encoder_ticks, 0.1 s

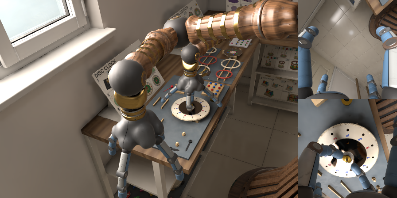R joints 36 53 -102 107 51 -90 -29, 532 -21 53, 1 0 -100, -25 97 0, 36, tips 0 -28 163, 141 0 161, 0 28 163, -142 0 161. L joints -18 74 88 124 -77 -101 -14, 446 550 291, 0 0 -100, 0 -100 0, 195, tips 0 110 179, 110 0 179, 0 -110 179, -110 0 179. Torso joints 435. Camera 141 940 867, 45 -67 -59, -87 -48 -11
2454,2654,883,3268,2628,1019,1718,36,0,-28,163,141,0,161,0,28,163,-142,0,161,1839,2886,3050,3459,1170,904,1887,195,0,110,179,110,0,179,0,-110,179,-110,0,179,435

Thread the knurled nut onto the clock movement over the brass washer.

2495,2642,878,3325,2642,981,1781,36,0,-27,163,145,0,158,0,28,163,-146,0,158,1839,2887,3049,3460,1169,903,1886,195,0,110,179,110,0,179,0,-110,179,-110,0,179,435
